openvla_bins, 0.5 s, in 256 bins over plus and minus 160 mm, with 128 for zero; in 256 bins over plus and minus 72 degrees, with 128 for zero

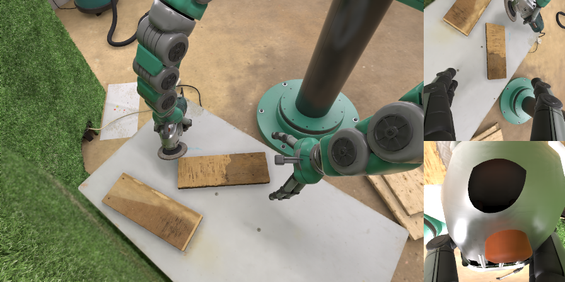R -132 -41 869, 5 36 93, -100 7 2, 47, tips 0 -34 143, 12 30 146, -12 30 148. L 159 60 597, -31 18 93, 2 -98 20, 126, tips 0 75 145, 12 -74 147, -12 -74 147. Camera 856, -6 -50 -86

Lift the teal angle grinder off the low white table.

147 99 89 103 128 106 65 128 128 128 128 128 128 128 128 128 110 82 127 131 104 182 255 128 128 128 128 128 128 128 128 128
